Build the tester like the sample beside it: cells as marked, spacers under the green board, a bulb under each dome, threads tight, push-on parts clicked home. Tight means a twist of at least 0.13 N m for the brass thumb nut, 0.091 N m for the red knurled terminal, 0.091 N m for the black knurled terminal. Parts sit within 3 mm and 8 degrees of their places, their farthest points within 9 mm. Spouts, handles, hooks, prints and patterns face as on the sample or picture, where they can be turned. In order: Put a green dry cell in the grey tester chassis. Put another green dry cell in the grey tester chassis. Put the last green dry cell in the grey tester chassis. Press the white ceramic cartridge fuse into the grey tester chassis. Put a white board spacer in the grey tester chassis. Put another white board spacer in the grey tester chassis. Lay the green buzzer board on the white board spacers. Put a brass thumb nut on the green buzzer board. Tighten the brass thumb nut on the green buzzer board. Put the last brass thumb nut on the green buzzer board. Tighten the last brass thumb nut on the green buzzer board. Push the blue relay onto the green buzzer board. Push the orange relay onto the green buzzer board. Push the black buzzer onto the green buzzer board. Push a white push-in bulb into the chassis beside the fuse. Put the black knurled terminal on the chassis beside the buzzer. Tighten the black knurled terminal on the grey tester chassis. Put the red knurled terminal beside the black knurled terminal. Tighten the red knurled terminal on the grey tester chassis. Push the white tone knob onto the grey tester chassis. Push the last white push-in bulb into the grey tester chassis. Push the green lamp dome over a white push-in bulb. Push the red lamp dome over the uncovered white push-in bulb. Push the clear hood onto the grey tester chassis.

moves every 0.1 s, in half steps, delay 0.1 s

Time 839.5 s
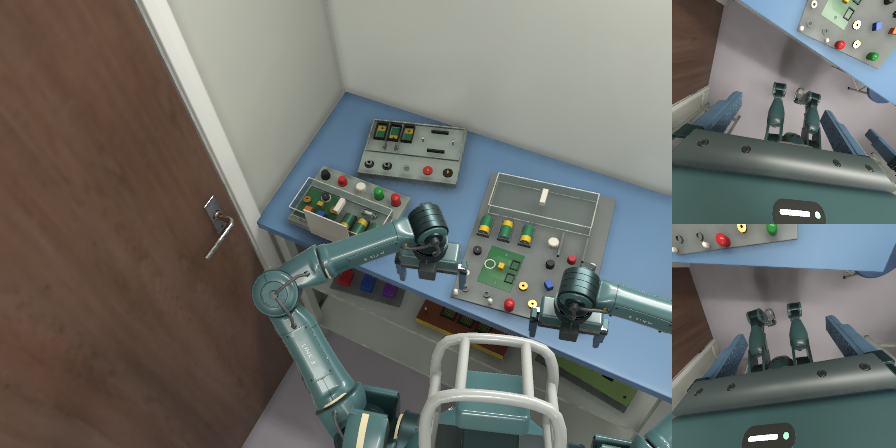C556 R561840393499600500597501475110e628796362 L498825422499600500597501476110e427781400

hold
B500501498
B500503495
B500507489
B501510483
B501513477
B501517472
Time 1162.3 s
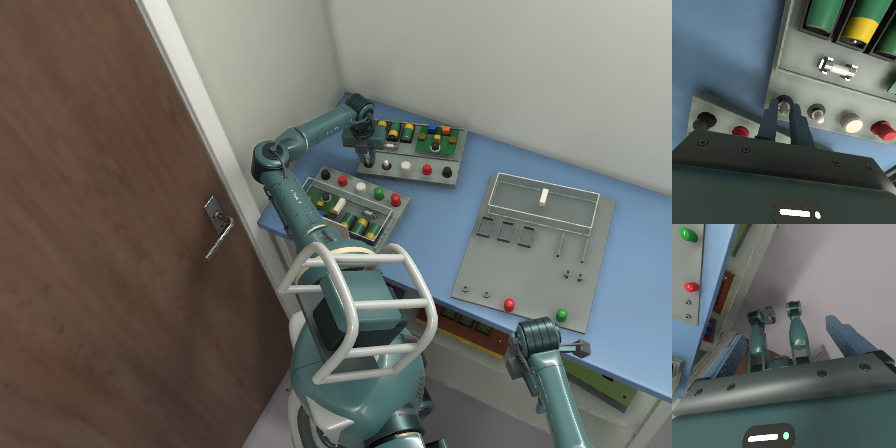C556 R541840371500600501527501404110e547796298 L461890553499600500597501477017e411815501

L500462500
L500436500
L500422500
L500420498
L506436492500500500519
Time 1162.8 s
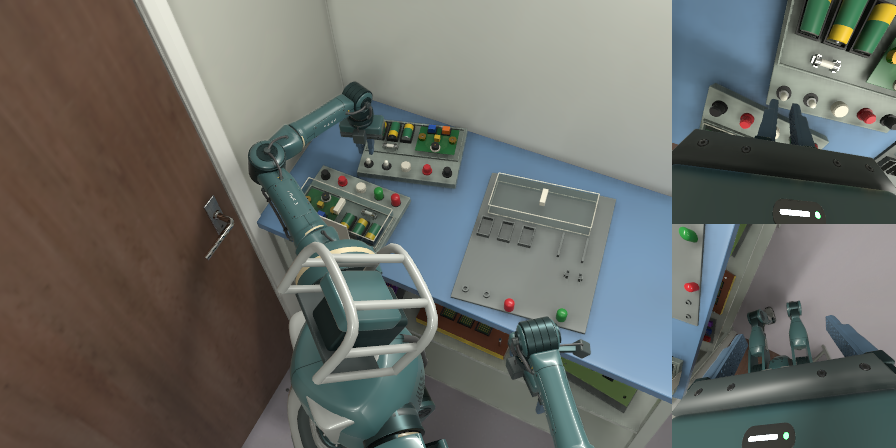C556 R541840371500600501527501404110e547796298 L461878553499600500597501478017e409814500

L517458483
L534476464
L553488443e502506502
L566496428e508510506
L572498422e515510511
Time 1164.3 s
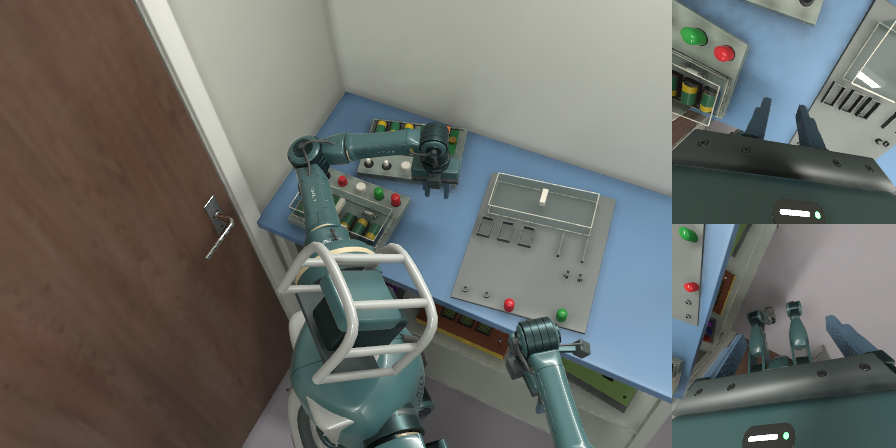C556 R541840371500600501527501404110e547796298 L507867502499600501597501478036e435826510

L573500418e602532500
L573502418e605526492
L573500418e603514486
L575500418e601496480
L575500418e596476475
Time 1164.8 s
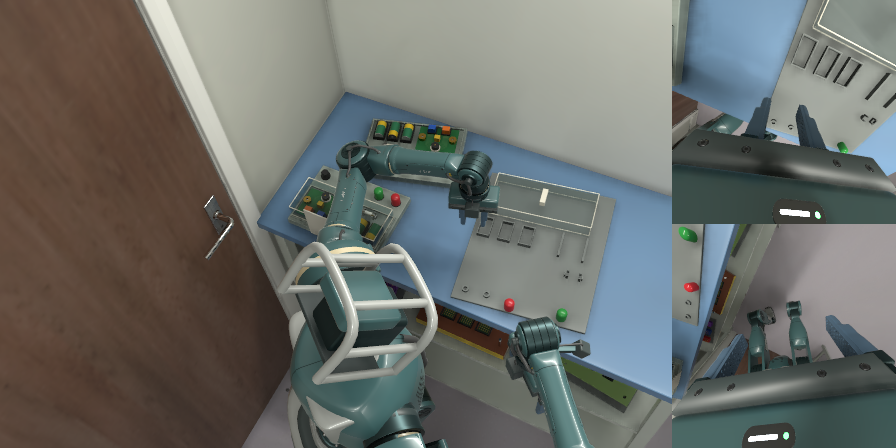C556 R541840371500600500527501404110e547796298 L527867480499600501597501478036e462834509

L575500418e596474467
L573500418e592484461
L575500418e589480455
R500500500 L575500418e585480449
L573500418
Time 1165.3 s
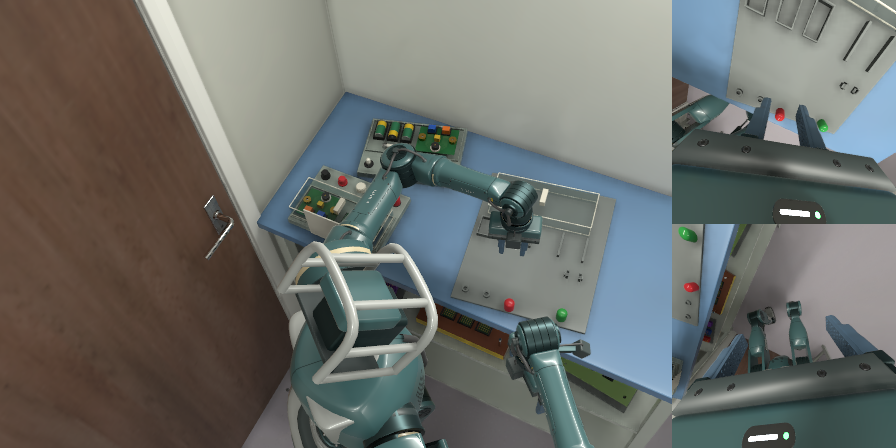C556 R541840371500600500527500404110e548796298 L547867458499600501597501478036e488828500

L573504418
L573506420
L566520426
L555542439
L540562458
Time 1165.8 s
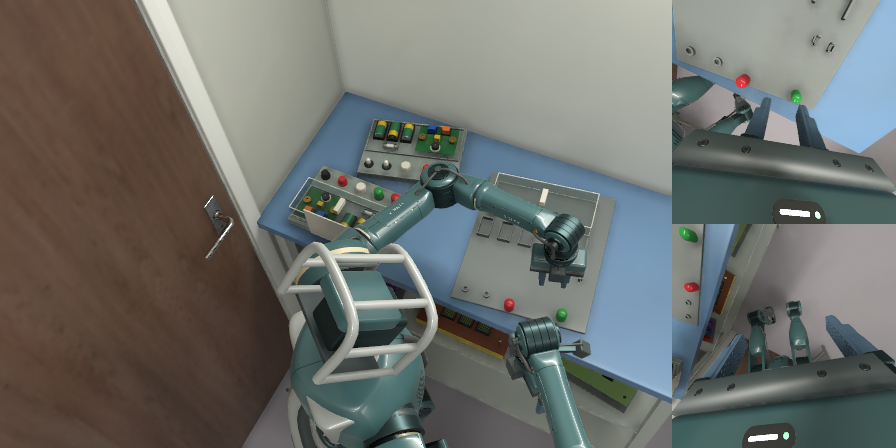C556 R541840371500600501527501404110e547796298 L567869436499600501598501478036e509827482

L521576479
L504570494
L500550500
L500528502
hold
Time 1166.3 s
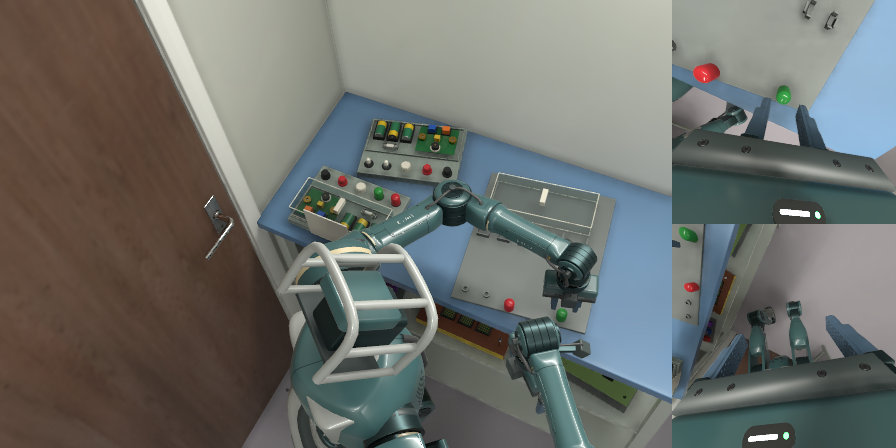C556 R541840371500600501527501404110e547796298 L572885430499600501597501478036e513834475

hold
hold
hold
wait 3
L498508500
L498520500
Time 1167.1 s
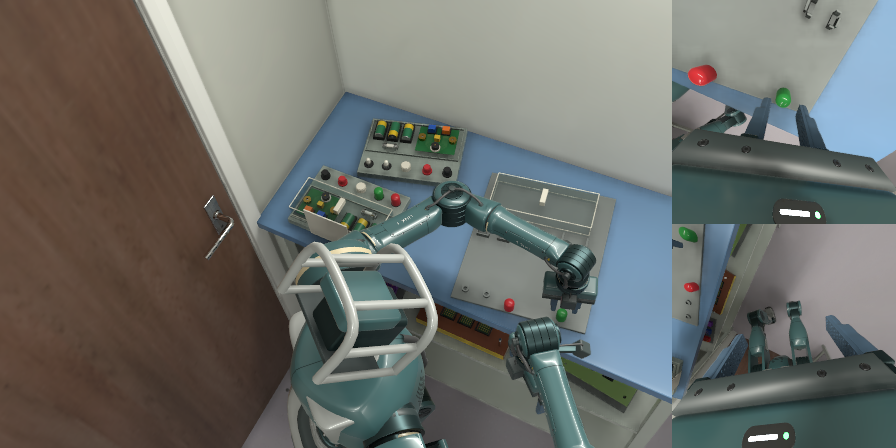C556 R541840371500600501527501404110e547796298 L572886430500600500597500478036e512835476

L498534500
L500542500
L500538500
L500526498
L500512498
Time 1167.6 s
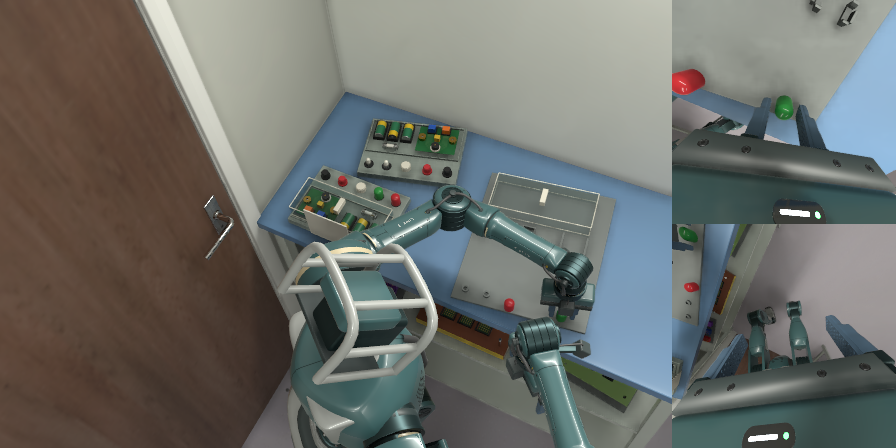C556 R541840371500600501527501404110e547796298 L572895430500600500597501478036e512839475

hold
hold
L500500500500500500464
hold
hold
hold
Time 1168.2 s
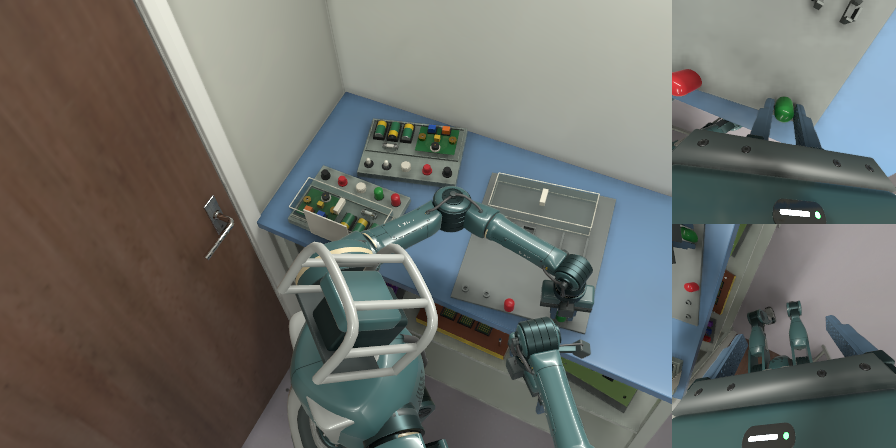C556 R541840371500600501527501404110e547796298 L572896430500600500597500478024e512839475

hold
hold
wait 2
L500488500
L500470500
L500442502
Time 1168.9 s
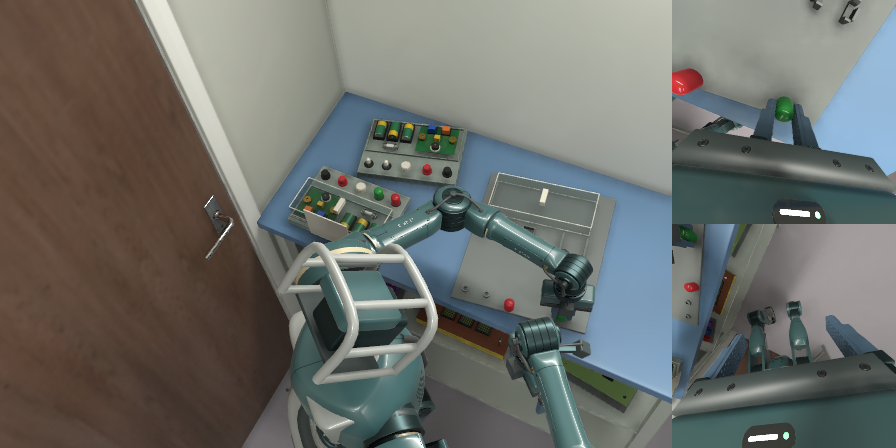C556 R541840371500600501527501404110e547796298 L572895430500600501597500478023e512839475

L500420502
L498404502
L492402508
L476414529
L459436552500498500500
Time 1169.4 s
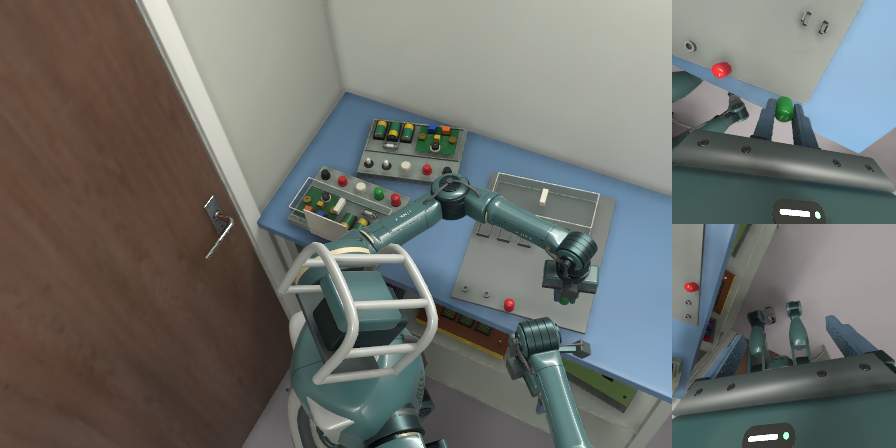C556 R541840371500600501527501404110e547796298 L570872432500600501597500478023e512829477

L442464571
L431484582500496502500
L429496586
L427500588500496502500
L427500588
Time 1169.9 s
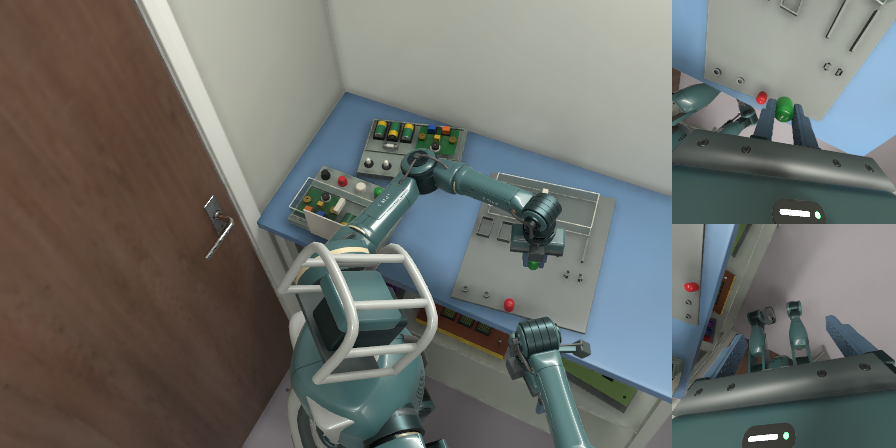C556 R541840371500600501527501404110e547796298 L554865452500600500598500480023e497826493

L427500588500496502500
L429500588
L429502588500496500500
L429500588
L427500588502498500500
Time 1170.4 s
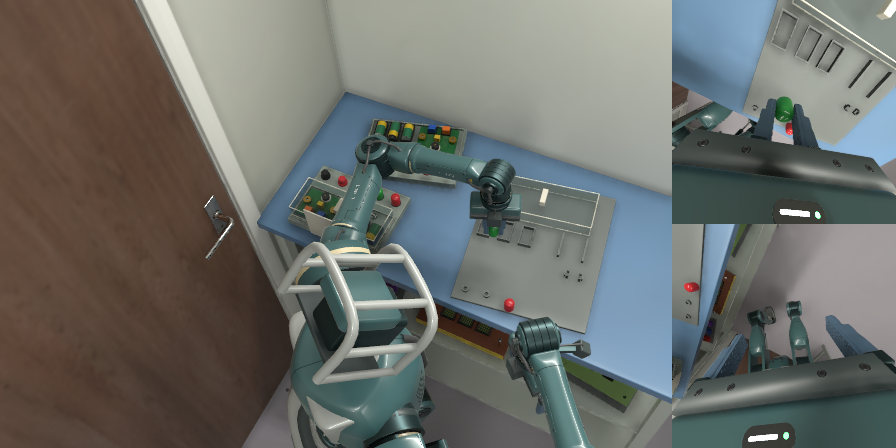C556 R541840371500600501527501404110e547796298 L534865476500600500599500484023e472827507

L427500588502496502500
L429500588500496502500
L429500588
L429500588500496500500
L427500586
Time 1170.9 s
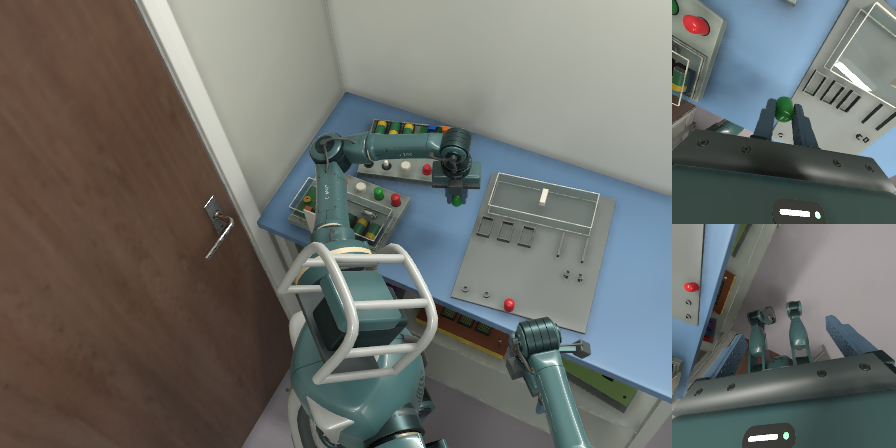C556 R541840371500600501527501404110e547796298 L515865499499600500599501486023e445826511

L427500588502496500500
L429500588
L429498588500496500500
L429500588
L427500588500496502500
